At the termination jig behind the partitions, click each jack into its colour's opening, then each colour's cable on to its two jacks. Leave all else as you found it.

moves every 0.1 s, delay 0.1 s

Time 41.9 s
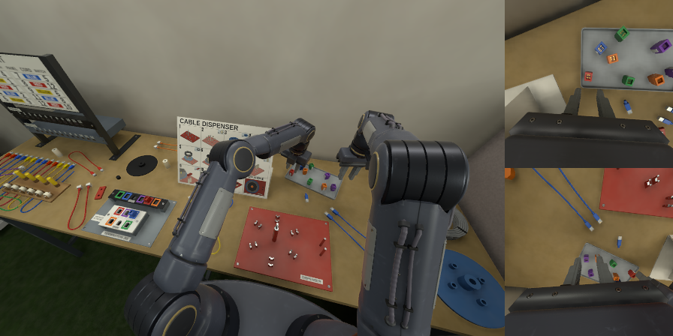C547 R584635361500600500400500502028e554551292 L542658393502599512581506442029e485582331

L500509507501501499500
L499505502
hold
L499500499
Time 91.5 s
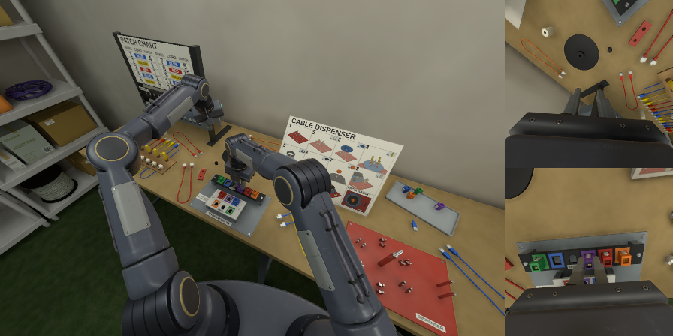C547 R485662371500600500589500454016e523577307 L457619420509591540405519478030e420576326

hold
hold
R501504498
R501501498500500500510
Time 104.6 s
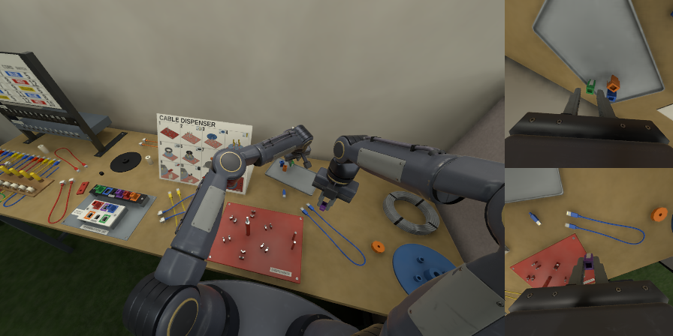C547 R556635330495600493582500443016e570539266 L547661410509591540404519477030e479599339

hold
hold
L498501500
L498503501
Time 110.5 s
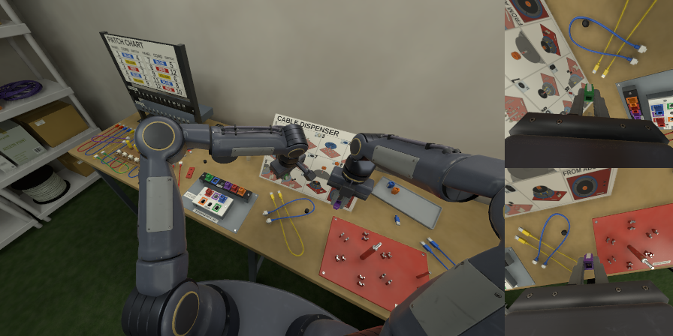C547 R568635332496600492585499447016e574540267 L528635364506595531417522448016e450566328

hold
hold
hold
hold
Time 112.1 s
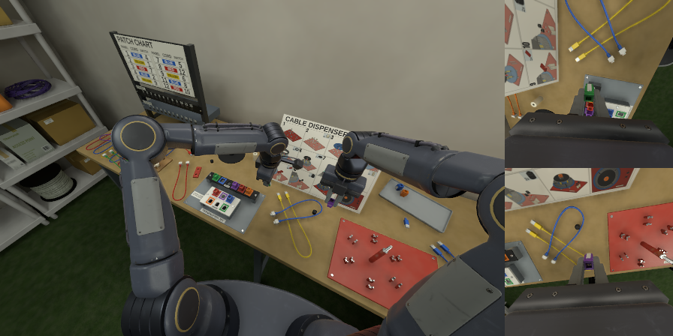C547 R561635335495600492586500448016e571540270 L510640359499599512465511407016e439564325

R448499519501497500500 L467509489491466502500
R450499518500497500500 L467508489492467504500
R454500516500497500500 L467507490492467505500
R465500512 L468508489492467506500
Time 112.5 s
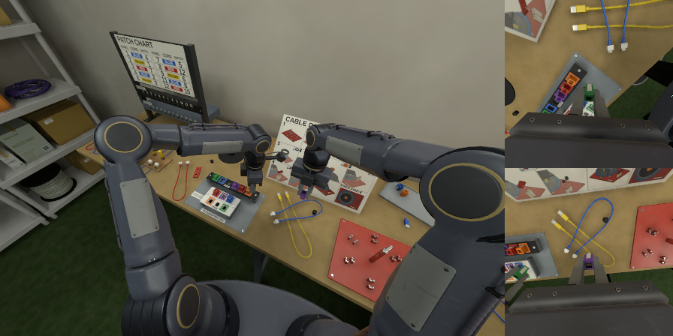C547 R539635343496600492588499452016e562543280 L496644354493600497514498401016e433562322

R477500507 L468508489493467508500
R490499503 L468508489494467510500
L468508489494467510500e492500497
R501499499 L469508489494469510500e492502498
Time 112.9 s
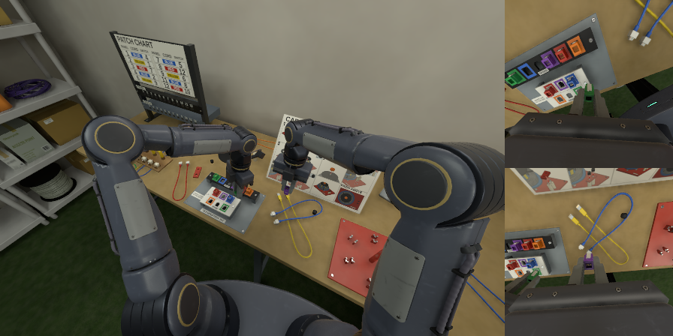C547 R528635347496600492588499453016e556545284 L482648350488598482560493420016e430560319

L473509491495473510500e495502500
L480510494497481508500
L489511496499489505500
L496513497
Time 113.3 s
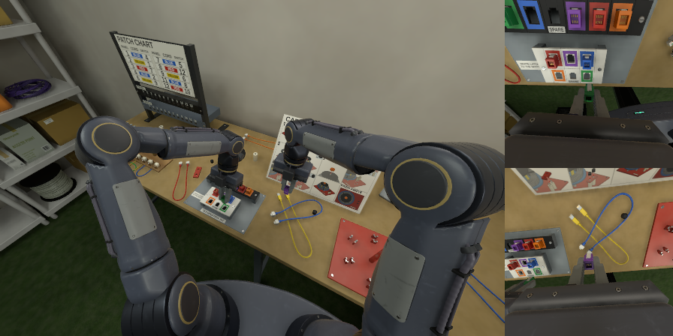C547 R528635347496600492588500453016e556545284 L470652347484594470587498450016e428561318

L500513498500499501500
L501511499
L500508499
L500505499
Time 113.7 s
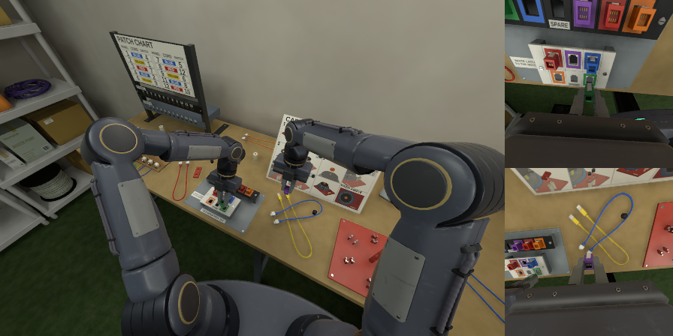C547 R528635347496600492588499453016e556545284 L469658346484593468589500454016e428563320

hold
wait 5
R501500499
hold
hold
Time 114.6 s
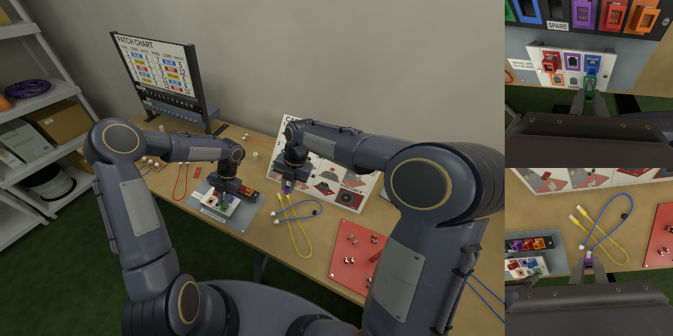C547 R528635347496600492588500453016e556545284 L469659346483593468589500454016e428563321

hold
L501501499
L501502499
L501505499
L501507499
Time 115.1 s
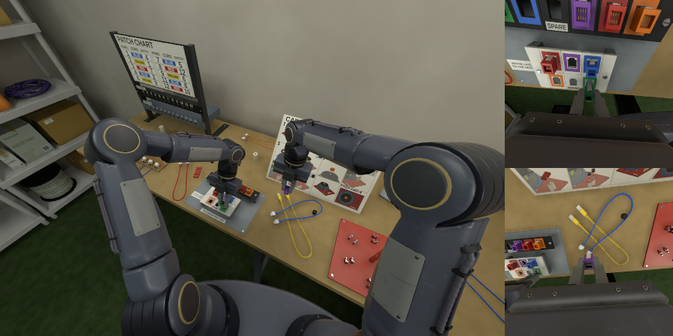C547 R528635347496600492588499453016e556545284 L469660346484593469589500454016e428564321

L500509498
L500509498
L500509498
L500510498499500500500
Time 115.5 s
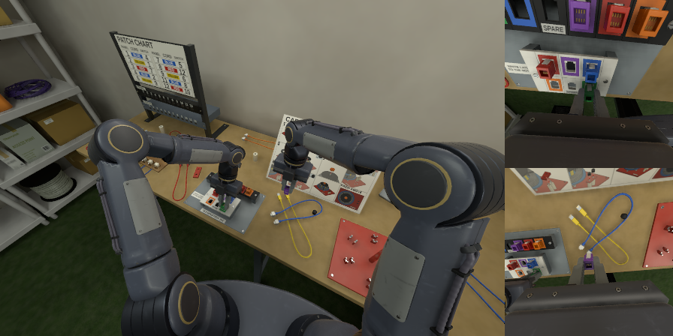C547 R528635347496600492588500453016e556545284 L469663346483594469589500454016e429565323

L500509498
hold
L500508498
hold
hold
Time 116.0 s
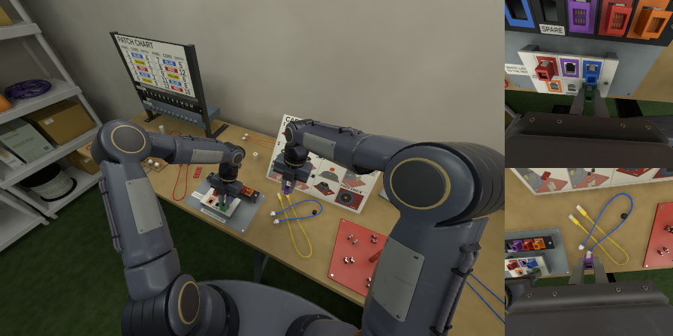C547 R528635347496600492588500453016e556545285 L469664347483593468589500454016e429566324

L500504498
L501501499500500500510
L501501499500500500508
hold
hold
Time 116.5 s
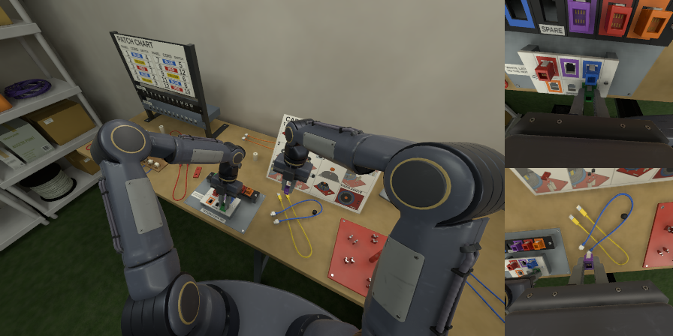C547 R528635347496600492588499453016e556545285 L469663346483593468589500454016e429566323

hold
hold
L500498499
L500495499
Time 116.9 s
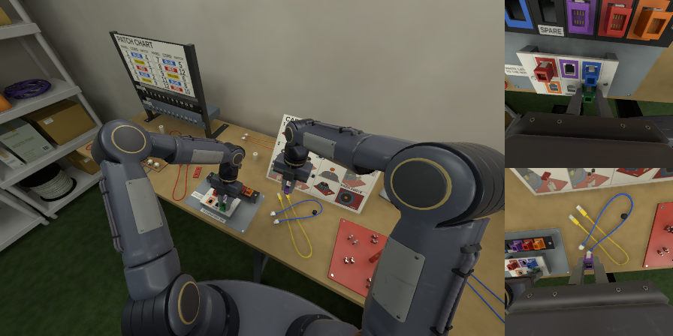C547 R528635347496600492588499453016e556545284 L469664346483593468589500454024e429566323

L500490499
L500482500
R499500499 L499476502501499500500e496492491
R493501500 L494475512504496500500
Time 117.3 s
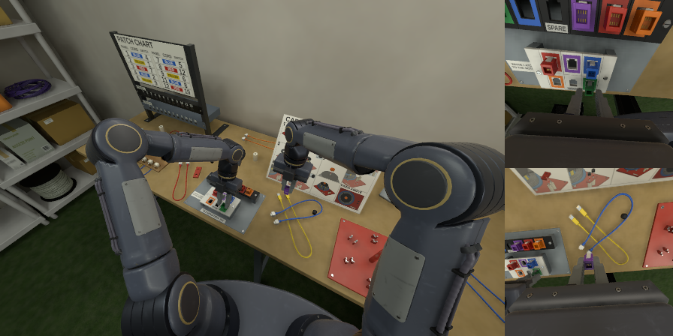C547 R528635347496600492588499453016e556545284 L469659347483593468589500454024e429564321

R485503502 L488478524508493500510
R471507506 L482483537511490499500
R458511509 L478487545513488498500
R449513511 L475488551515486498500
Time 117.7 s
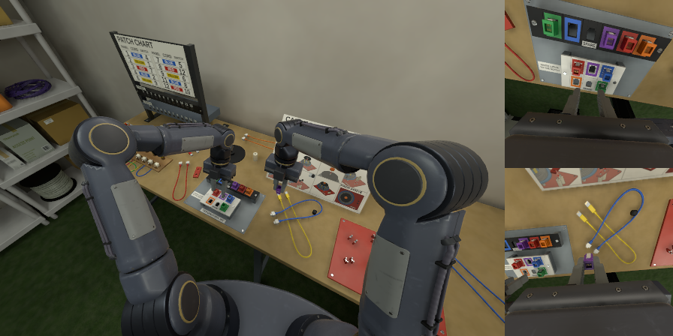C547 R519637349496600492588499453016e552547287 L463650359488597478594504465034e426560317

R447513511 L475487552515485498500
R448513511501499501500 L476487551515485497500
R447513511 L476488551515486496500e492509504
R447513511 L476487551514486495500e491511506
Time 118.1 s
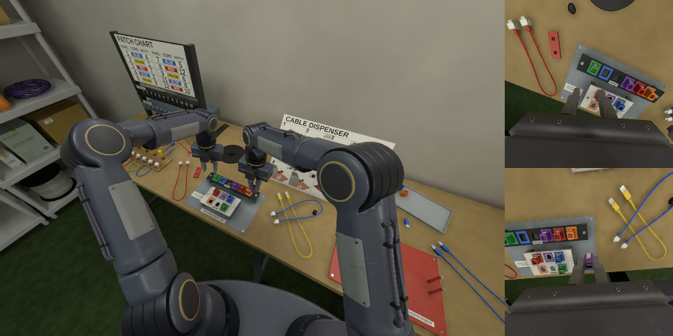C547 R496643354496600492589500454016e538555295 L452645382494600498599505487034e424560316

R448513511 L476487551514486494500
R452514510 L477486551514485494500
R457514508 L477487550513486493500
R470513506 L478487548512487492500
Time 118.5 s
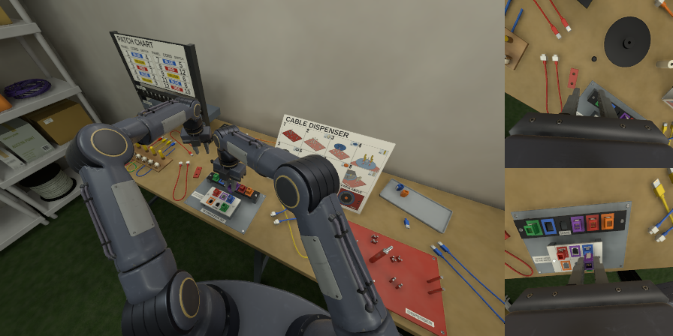C547 R475650359496600492589499454016e523568301 L442640404501599517600497509034e421565319

R483514503 L479487545512487493500
R493514500 L485489535510490494500
R499513499 L491493522506494496500
R501511498 L496496509
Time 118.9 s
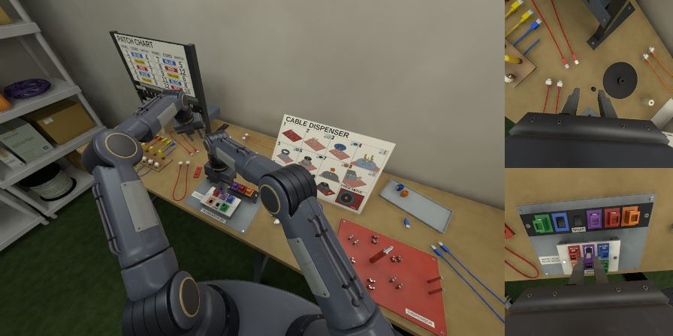C547 R467656360496600492589500454016e516577304 L434635421507595532596485524034e421572324

R502508499 L500498502501499500500
R501504499
R501501499
hold
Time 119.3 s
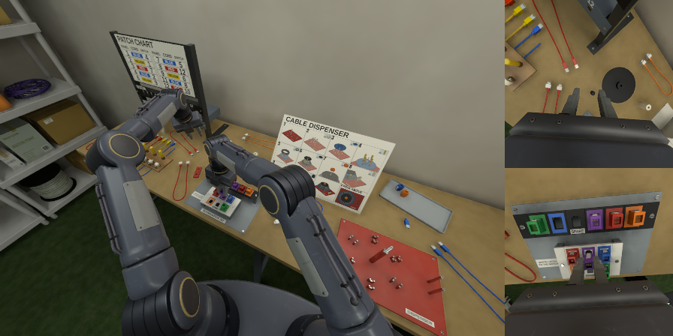C547 R467659360496600492589500454016e516579304 L433635423507594533595484525034e421574325

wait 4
L502498498
hold
hold
hold
R501500499
R501502499500501500500
